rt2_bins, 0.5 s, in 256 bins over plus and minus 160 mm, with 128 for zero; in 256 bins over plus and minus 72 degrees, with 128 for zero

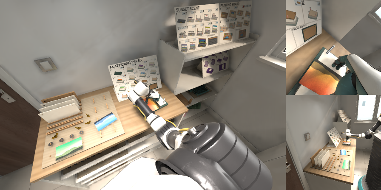R 438 -471 52, 0 0 -100, -16 -99 0, 77, tips 15 1 124, 24 92 125, 6 94 125, -10 40 66, -21 39 60. Base. Head -40 46. Camera 55 -56 707, 53 -44 -72, -64 -77 0

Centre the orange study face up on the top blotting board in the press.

0 128 128 168 128 128 128 53 128 128 128 128 128 128 128 127 128 128 128 128 128 128 128 128 128 128 128 128
